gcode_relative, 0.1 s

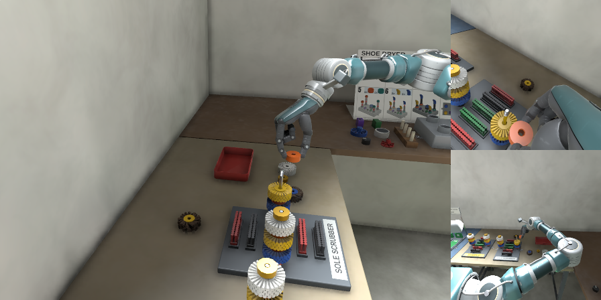R 576 -220 181, -8 36 -93, 97 23 0, 18, tips 15 23 124, 15 66 125, 7 45 63, -10 42 56, -22 41 51. Base. Camera 649 488 538, 12 -88 -45, -99 -13 1

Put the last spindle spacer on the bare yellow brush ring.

G91 G1 X9.2 Y4.2 Z-1.0 A0.0 B0.0 C0.0 S2.6
